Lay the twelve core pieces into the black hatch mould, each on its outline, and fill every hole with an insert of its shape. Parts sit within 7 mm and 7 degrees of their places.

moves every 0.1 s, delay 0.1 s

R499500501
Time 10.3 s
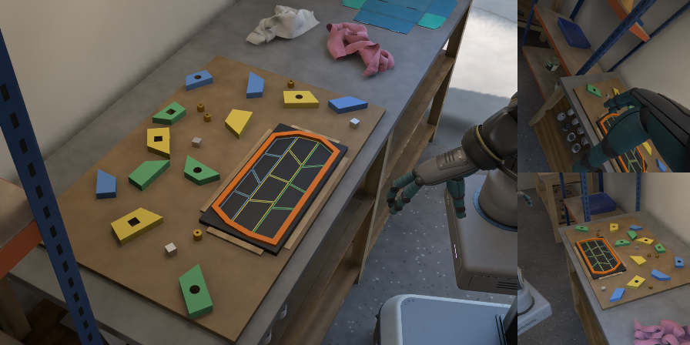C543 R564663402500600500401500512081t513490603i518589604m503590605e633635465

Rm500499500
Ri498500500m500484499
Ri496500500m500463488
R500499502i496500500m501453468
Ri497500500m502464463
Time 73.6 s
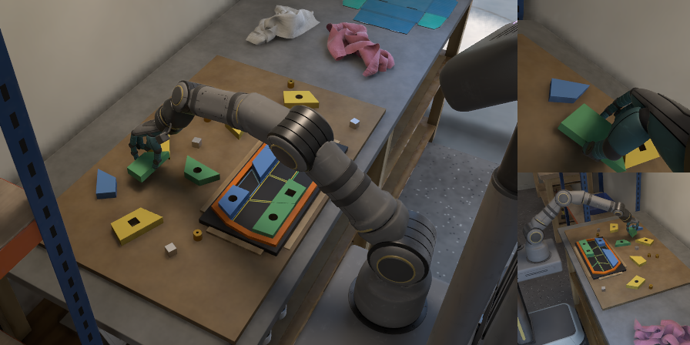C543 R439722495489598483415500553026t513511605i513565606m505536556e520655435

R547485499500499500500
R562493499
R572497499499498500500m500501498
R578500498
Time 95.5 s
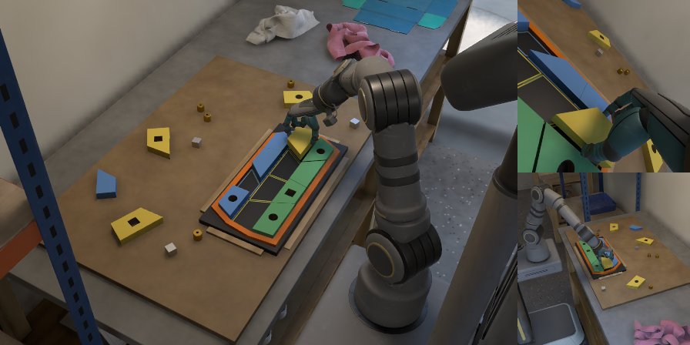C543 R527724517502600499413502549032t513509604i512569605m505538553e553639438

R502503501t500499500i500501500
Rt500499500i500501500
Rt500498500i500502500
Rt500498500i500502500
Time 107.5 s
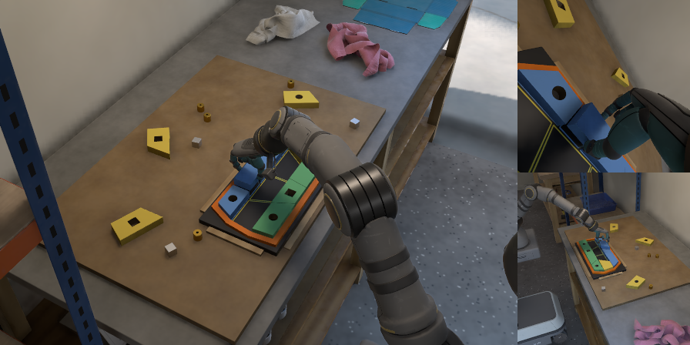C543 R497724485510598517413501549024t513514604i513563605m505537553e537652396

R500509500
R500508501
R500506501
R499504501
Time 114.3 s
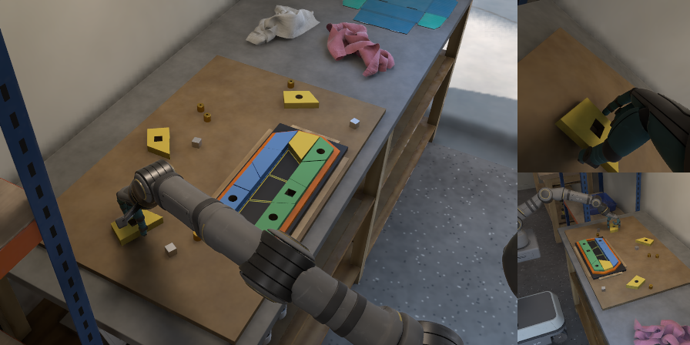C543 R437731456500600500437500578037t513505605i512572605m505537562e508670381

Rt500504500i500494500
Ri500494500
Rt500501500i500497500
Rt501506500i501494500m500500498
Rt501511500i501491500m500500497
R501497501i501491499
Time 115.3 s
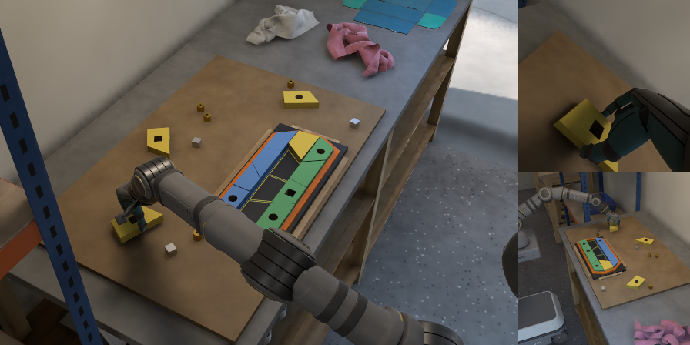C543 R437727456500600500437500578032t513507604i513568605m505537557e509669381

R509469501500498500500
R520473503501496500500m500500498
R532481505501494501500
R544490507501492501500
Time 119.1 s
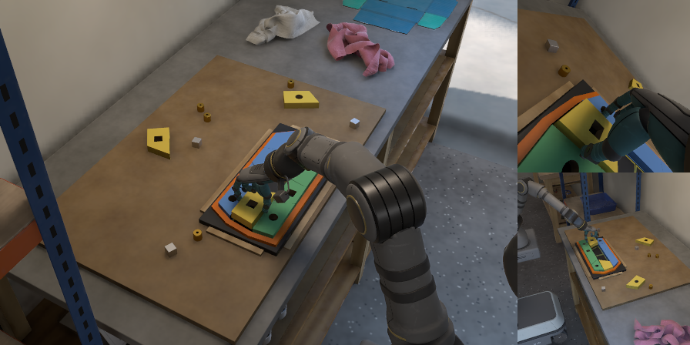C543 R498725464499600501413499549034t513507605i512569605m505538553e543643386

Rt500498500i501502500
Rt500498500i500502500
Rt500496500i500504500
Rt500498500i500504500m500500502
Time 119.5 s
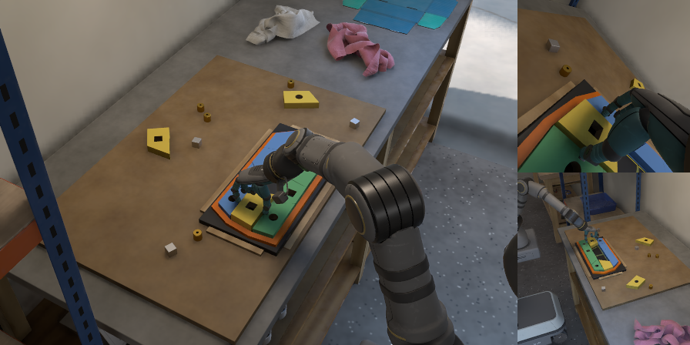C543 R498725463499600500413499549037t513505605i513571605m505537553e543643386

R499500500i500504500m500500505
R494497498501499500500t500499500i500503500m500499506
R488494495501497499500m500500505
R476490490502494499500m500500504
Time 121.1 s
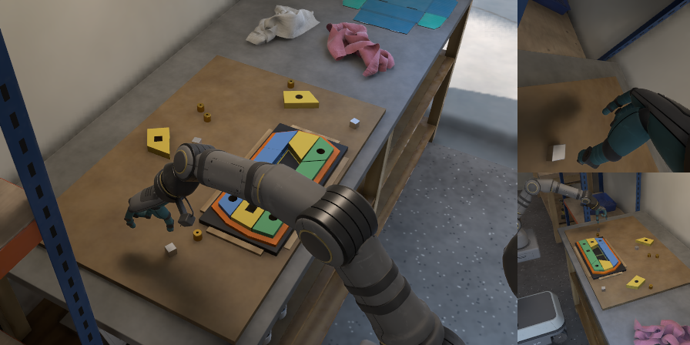C543 R444718439501599514400500506042t513502605i513576605m505536562e524652382

R447508476505487500500
R455509479504489501500
R464508483503491501500
R476507489502494501500
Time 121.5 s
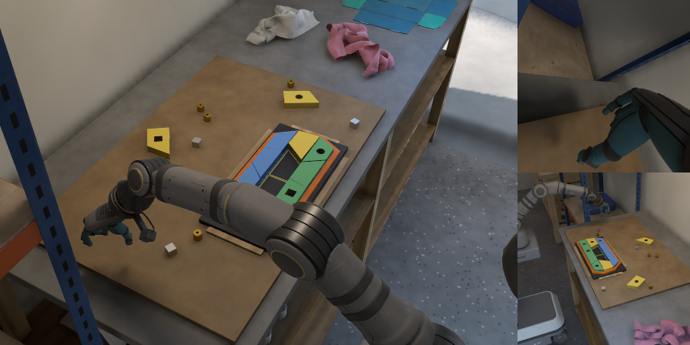C543 R426721431499598519400501491042t513502605i513576605m505536562e515661383

R485505494
hold
hold
hold
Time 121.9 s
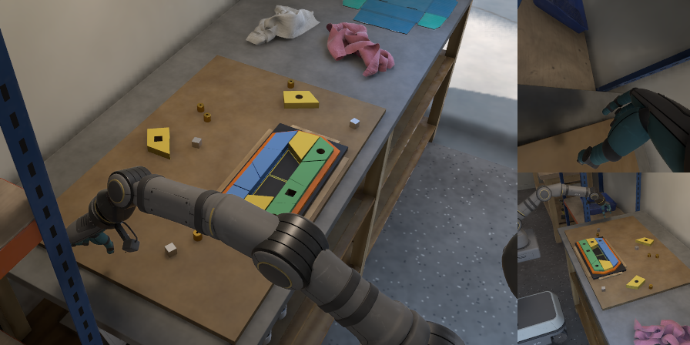C543 R421723429498598521401500487042t513502605i513576605m505536562e512665383

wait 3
R501499501
hold
hold
B501498500
B503491500
B505481500
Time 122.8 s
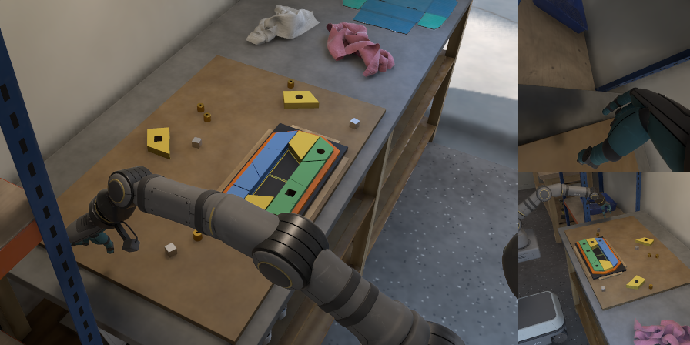C543 R421723429497598521401500488042t513502605i513576605m505536562e513664384

B508469501
B511459501
B514451501
B516444501
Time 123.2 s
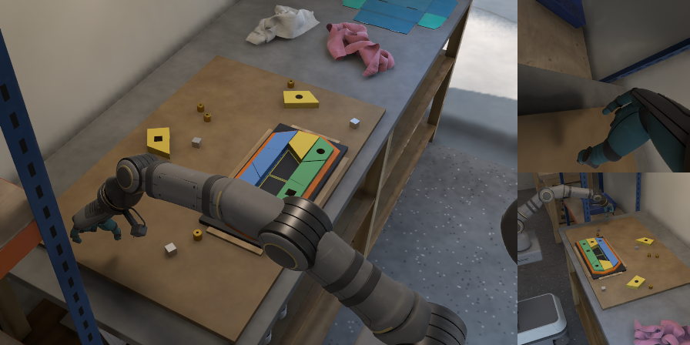C543 R424723442497598521401500487042t513502605i513576605m505536562e517664399

B518438501
B520433501
B520430501
B520429501
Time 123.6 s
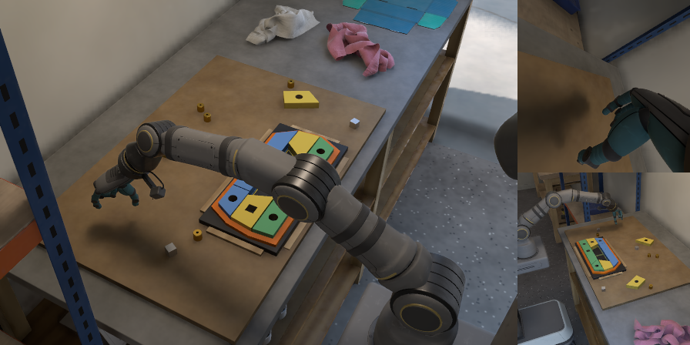C543 R430723467497598521401500487042t513502605i513576605m505536562e522664425

B520430501
B520433501
B518437502
B516442502
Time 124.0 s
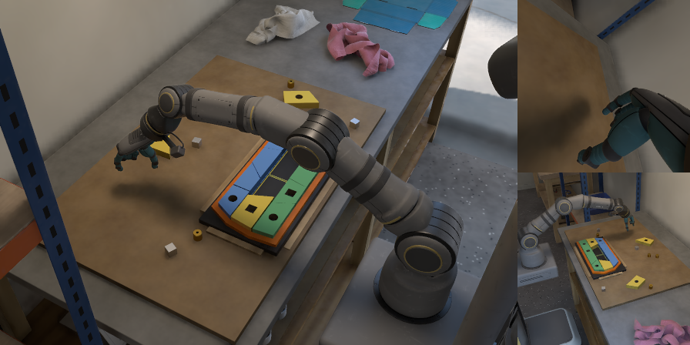C543 R436723495497598521401500487042t513502605i513576605m505536562e529664453

B514449501
B512458500
B509468500
B506478501
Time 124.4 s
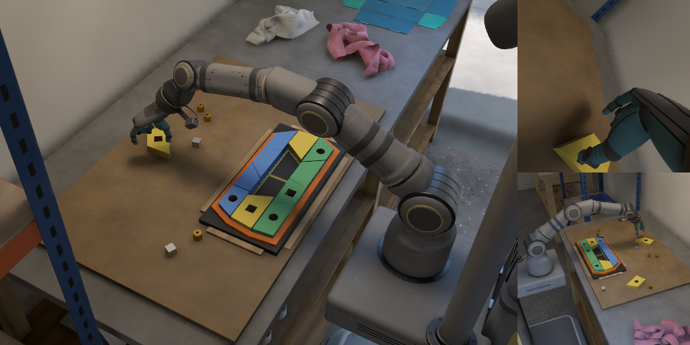C543 R441723515497598521401500487042t513502605i513576605m505536562e533664471

B503489501
hold
hold
hold
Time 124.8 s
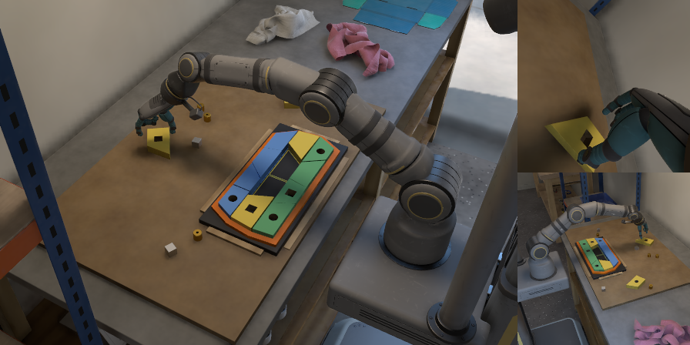C543 R441723518497598521401500486042t513502605i513576605m505536562e533664473

hold
R501504503
R501508505
R501513507
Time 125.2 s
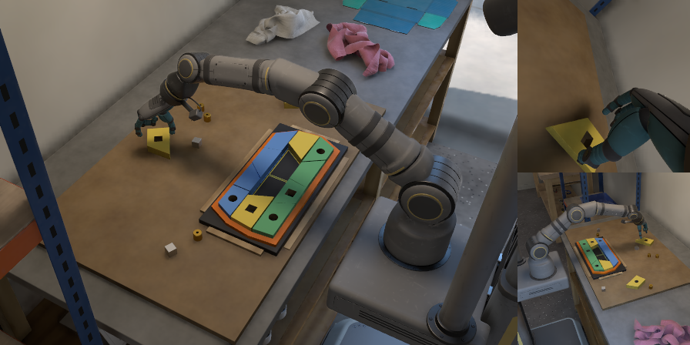C543 R441723519497598521401500486042t513502605i513576605m505536562e533665474

R500515508500501500500
R500516508
R501514508
R501511506
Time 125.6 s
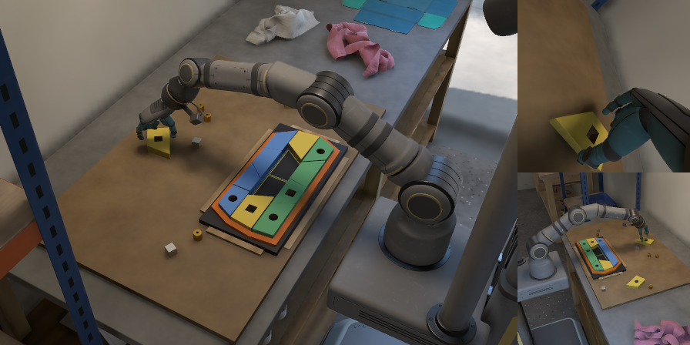C543 R441729521498598521401500487042t513502605i513576605m505536562e532668476

R501507504t500502500i500498500
R500504502t500504500i500495500
hold
Rt500503500i500495500
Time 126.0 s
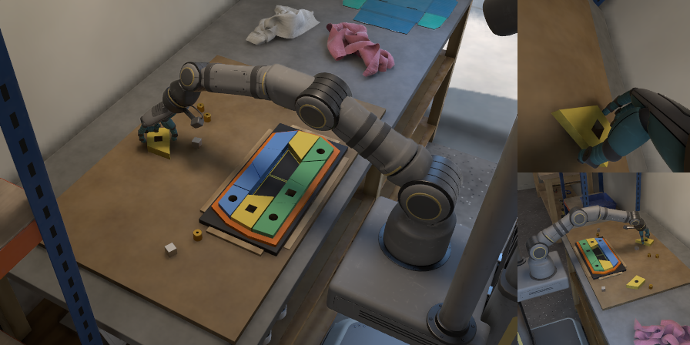C543 R442731522497598521401500487038t513504605i513573605m505536562e532669476

Rt500503500i500495500
Rt500503500i500495500
Rt500499500i500499500
Rt500503500i500496500
Rt500508500i500492500m500500497
Rt501511500i501491499
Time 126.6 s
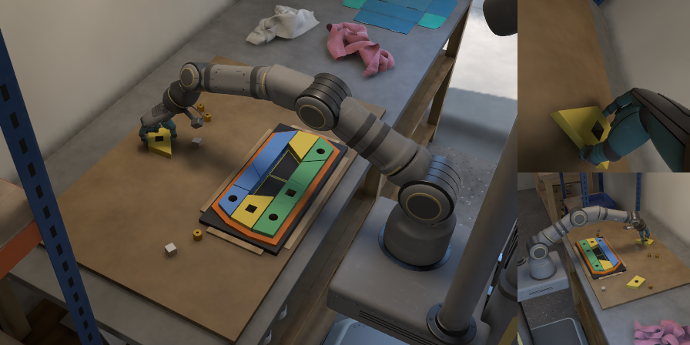C543 R442731522497598521401500487034t513506605i513568605m505536562e532669476

R500498501t500512499i501490499
R500494501i501490499m500500497
R501488500
R501479500m500500497
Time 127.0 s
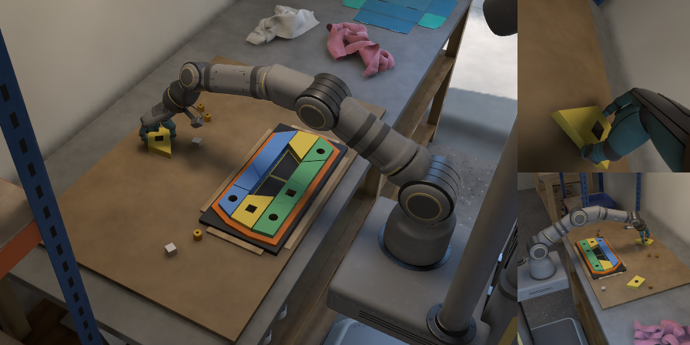C543 R441731523498598521401500487032t513507605i513568605m505536558e532669476

R501472499
R502468496500497500500i501489499m500500497
R505470490500492500500
R509477480500484501500
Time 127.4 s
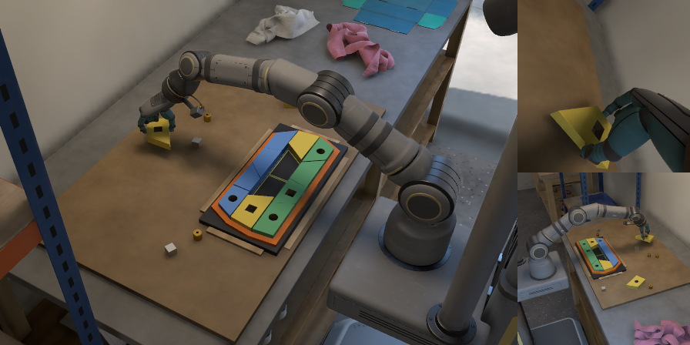C543 R442722522497598521401500486032t513507604i513568606m505537555e534665475

R513486470499477501500m500501498
R517493460499469501500
R519497454499464501500
R521499451499461501500
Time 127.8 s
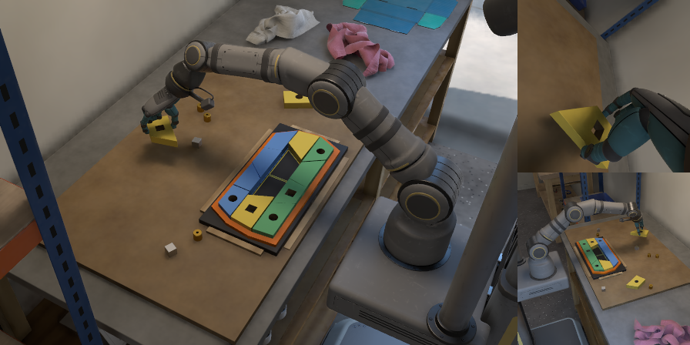C543 R446717511490598519409499458033t513507604i513568606m505537553e540658475

R522500450499461501500
R522500449498461500500
R521500449498461500500
R521500449498460500500
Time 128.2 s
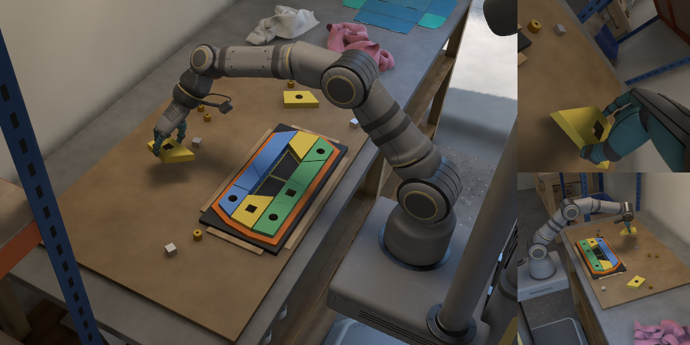C543 R453716493482598511438498422033t513507604i513568606m505538553e544654475

R521500450498460500500e497499494
R521500450498460500500
R521500450498460500500
R520500450498460500500t501510500
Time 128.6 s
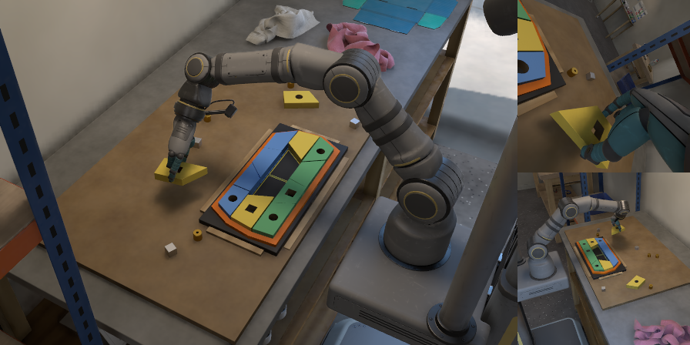C543 R460716475478598500481496402033t513507604i513568606m505538553e543653473

R520500450498461499500
R520500450499461499500
R520500450499461499500
R520501450499460499500
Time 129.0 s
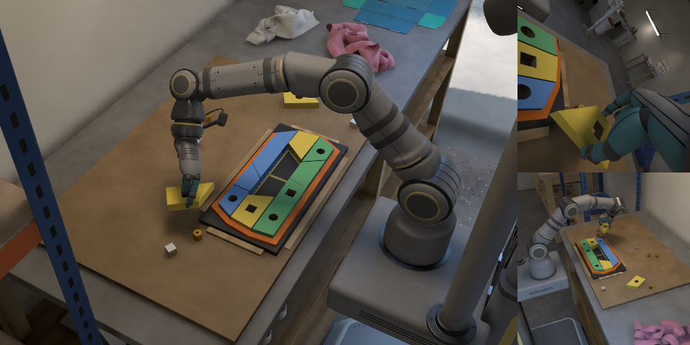C543 R467717457481598489528495404033t513507605i513568606m505538553e540655469

R519503450498461499500
R519505451498462499500
R518506454499464499500
R515507461499469499500
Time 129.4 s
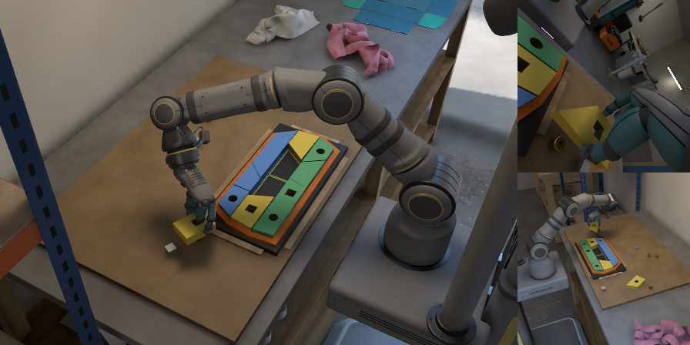C543 R474718439490597480568493427033t513507605i513568606m505538553e535658463

R512508469499476499500
R508507479499484499500
R506505488500490499500
R503502495
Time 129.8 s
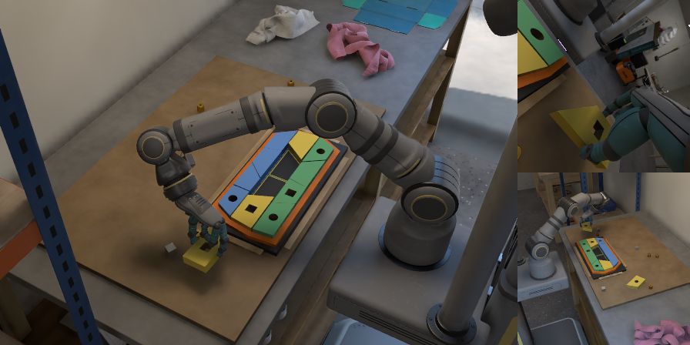C543 R478720429497597478586491449033t513507605i513568606m505538553e531660459

hold
hold
hold
B500497500
B500490500
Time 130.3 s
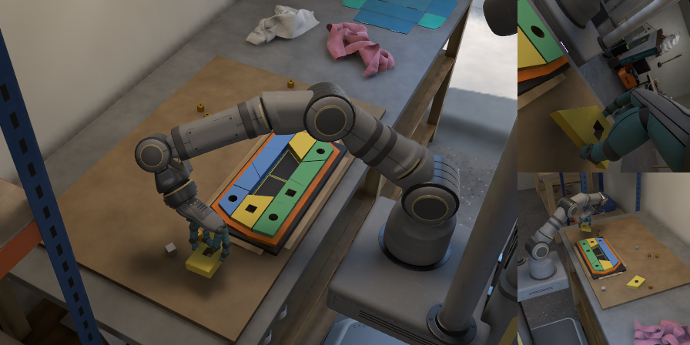C543 R479721428498598478587491451033t513507605i513568606m505538553e531661459

B500478500
R501499502 B500466499
B500454499
B500445499
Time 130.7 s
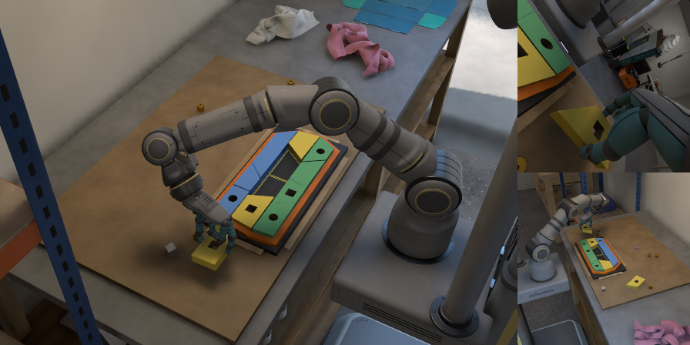C543 R483721437498598478587491451033t513507605i513568606m505538553e537661469

B500437500
Rt502511499 B499432499
B499429499
B500429499
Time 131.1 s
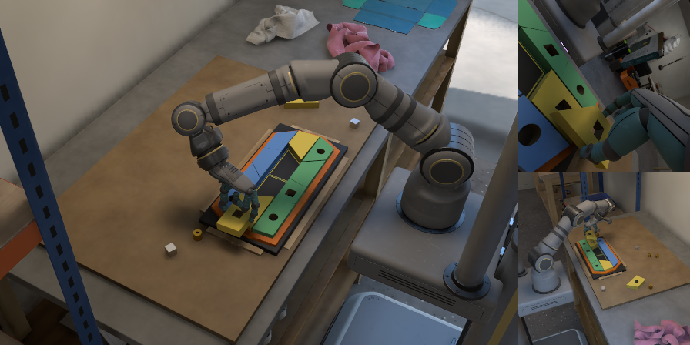C543 R496721459498598478587491451033t514507605i513568606m505538553e550661493

B500430499
B500433499
B499438499
B500446499
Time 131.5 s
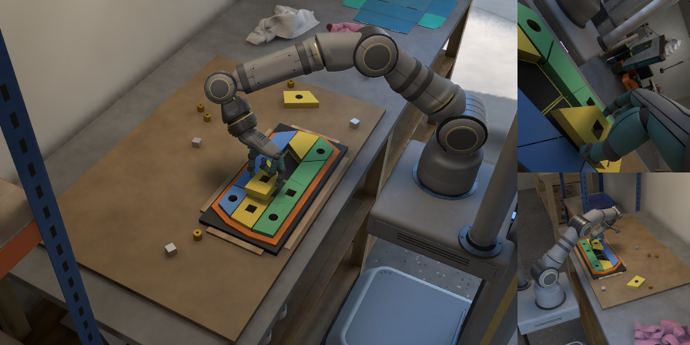C543 R509721484497597478586491451033t514507605i513568606m505538553e563661516

B500456499
Rt499511500i500490499 B500467500
B500478500
hold
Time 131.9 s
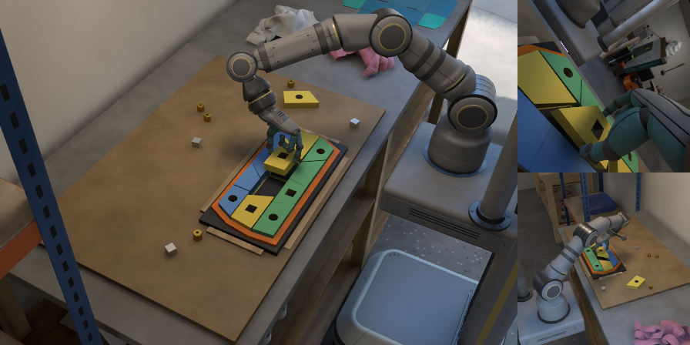C543 R517721499497597478586491450033t514507605i513568605m505538553e570661529

hold
hold
hold
hold
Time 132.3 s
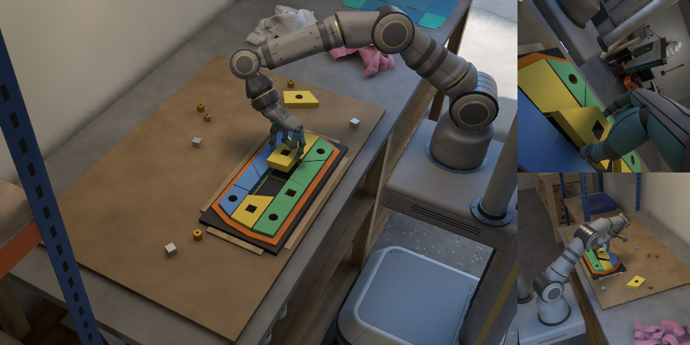C543 R517721499497598478586491450033t513507605i512568605m505538553e570661530

R502501500500499501500
R502504499500497501500
R502506499
R501506500
